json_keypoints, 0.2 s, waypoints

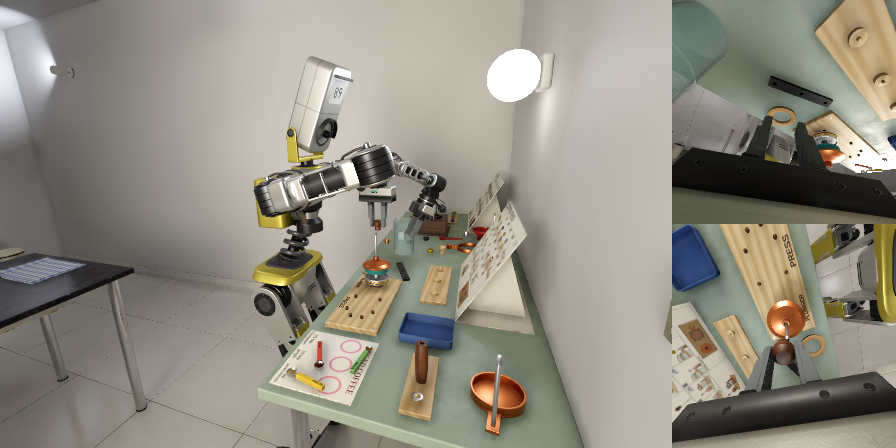R 266 36 1034, 0 0 -100, -99 12 -1, 28. L 333 255 942, -39 -23 -89, 50 -87 0, 32. Base. Camera 549 -974 1314, -38 89 -26, 92 38 -5
{"right": {"points": [265.0, 36.3, 1154.1, 289.5, 32.9, 1034.2, 241.5, 38.8, 1034.0]}, "left": {"points": [379.8, 282.3, 1049.5, 345.8, 232.5, 942.5, 319.7, 277.7, 942.5]}, "base": [0.0, 0.0, 0.000]}

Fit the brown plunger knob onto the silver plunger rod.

{"right": {"points": [259.7, 33.1, 1151.3, 269.4, 32.5, 1031.3, 249.4, 32.7, 1031.3]}, "left": {"points": [380.0, 282.1, 1049.5, 345.8, 232.3, 942.5, 319.7, 277.5, 942.6]}}
